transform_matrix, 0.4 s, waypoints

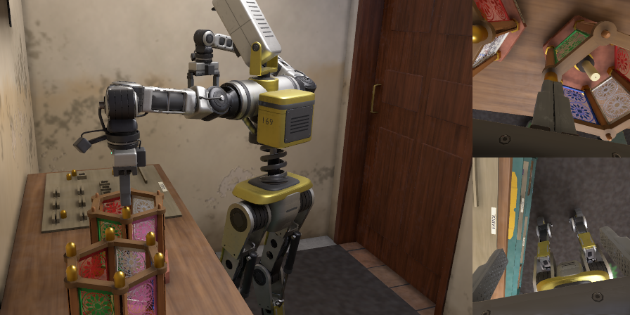R 341 9 331, 0 0 -100, 0 -100 0, 110. L -187 670 239, 0 0 -100, 89 -46 0, 0. Base. Camera -1016 1147 633, 68 -67 -30, -69 -72 3
right matrix: 1.000 0.001 -0.001 0.341 0.001 -1.000 0.000 0.009 -0.001 0.000 -1.000 0.331; gripper: 0.110
left matrix: 0.465 0.886 0.002 -0.187 0.886 -0.465 0.000 0.670 0.001 0.002 -1.000 0.239; gripper: 0.000
base: 0.000 0.000 0.000

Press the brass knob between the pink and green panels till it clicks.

left matrix: 0.464 0.886 0.002 -0.187 0.886 -0.464 0.000 0.671 0.001 0.002 -1.000 0.233
